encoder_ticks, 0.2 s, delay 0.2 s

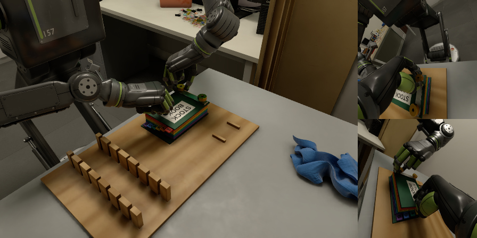R joints 72 39 -89 113 -135 27 -147, 461 34 862, 22 38 -90, 45 78 44, 0, tips 21 44 80, 17 49 125, 6 44 74, -10 40 67, -23 39 60. L joints 94 37 -100 85 130 -89 -103, 423 148 874, 0 -1 -100, 84 54 0, 16, tips 15 -31 124, 24 -62 125, 7 -62 125, -10 -43 56, -22 -42 51. Torso joints 337. Base. Camera 870 -370 1314, -51 58 -64, 75 66 -1
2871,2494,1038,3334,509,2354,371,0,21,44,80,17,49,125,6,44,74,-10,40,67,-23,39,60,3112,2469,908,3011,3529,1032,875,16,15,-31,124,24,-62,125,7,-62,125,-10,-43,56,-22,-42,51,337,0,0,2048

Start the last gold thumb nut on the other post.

2866,2491,1033,3327,507,2356,370,0,21,44,81,16,49,125,6,44,75,-10,40,67,-23,39,60,3119,2362,890,2952,3469,867,608,2,16,-55,116,22,-48,120,6,-51,121,-10,-43,55,-22,-42,51,337,0,0,2048
